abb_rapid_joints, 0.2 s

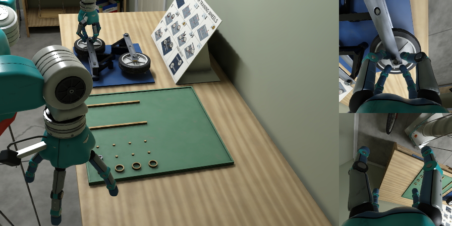R joints 134 57 -115 89 -46 83 130, 460 -210 1175, -1 0 -100, -7 100 0, 126, tips 0 -73 123, 72 0 123, 0 72 123, -72 0 123. L joints 78 133 -114 93 -68 63 -161, 131 727 940, 0 0 -100, -58 -81 0, 31, tips 0 23 123, 22 0 123, 0 -21 123, -22 0 123. Torso joints 442. Base. Camera 666 -617 1677, -10 79 -61, 98 19 9
T_ROB_R: MoveAbsJ [134.4,57.1,-115.4,89.5,-45.9,83.3,129.8], vmax, fine, tool0;
T_ROB_R: g_MoveTo 126.1;
T_ROB_R: Set_thumb [0.0,-72.6,123.2];
T_ROB_R: Set_index [72.4,0.0,123.3];
T_ROB_R: Set_middle [0.0,72.4,123.3];
T_ROB_R: Set_ring [-72.4,0.0,123.3];
T_ROB_L: MoveAbsJ [77.9,133.5,-114.0,92.7,-67.6,62.7,-161.0], vmax, fine, tool0;
T_ROB_L: g_MoveTo 30.6;
T_ROB_L: Set_thumb [0.0,22.6,123.0];
T_ROB_L: Set_index [22.2,0.0,123.2];
T_ROB_L: Set_middle [0.0,-21.5,122.9];
T_ROB_L: Set_ring [-21.6,0.0,122.9];
Set_torso [442.5];
Set_base [0.0,0.0,0.0];

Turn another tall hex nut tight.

T_ROB_L: g_MoveTo 33.5;
T_ROB_L: Set_thumb [0.0,23.7,122.9];
T_ROB_L: Set_index [24.2,0.0,123.2];
T_ROB_L: Set_middle [0.0,-23.2,122.9];
T_ROB_L: Set_ring [-23.1,0.0,123.1];
Set_base [0.0,0.1,0.0];
